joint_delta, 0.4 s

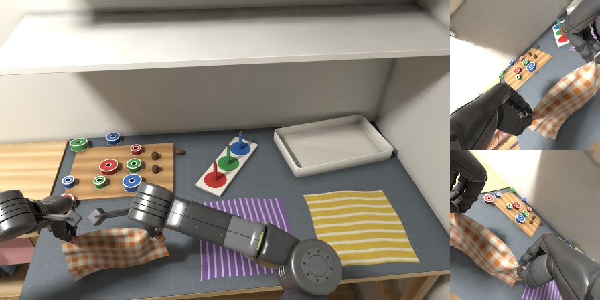R joints 128 31 -80 100 -103 89 -119, 577 -72 143, 0 0 -100, 99 14 0, 0, tips 15 30 124, 21 44 123, 4 44 123, -12 47 122, -28 49 109. L joints 123 37 -74 103 76 -92 56, 576 115 144, 0 0 -100, -99 14 0, 0, tips 16 -35 124, 22 -48 125, 4 -46 125, -13 -47 122, -27 -49 109. Torso joints 96. Base. Camera 39 -187 855, 74 -8 -67, -10 -100 1

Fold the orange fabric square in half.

R468505482508468472506500t502513496i499495498m500499500r500501500l500501500 L465505486506467529501500t501488496i499507497m500504498r500500500l500500500 B500500500
